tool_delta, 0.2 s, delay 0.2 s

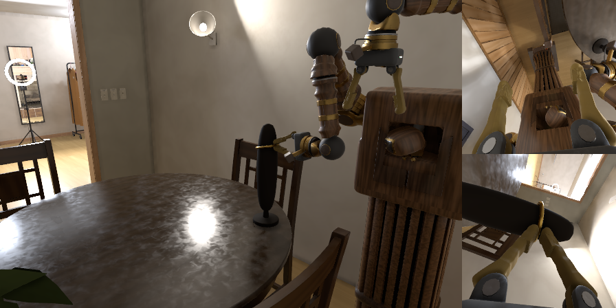R 162 263 1032, -63 15 76, -9 -99 12, 4. L 319 89 700, 0 100 0, -71 1 70, 100. Camera 575, 0 27 96, 100 0 0

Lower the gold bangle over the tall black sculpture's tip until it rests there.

R500480503495500500502 L500500500500500500500
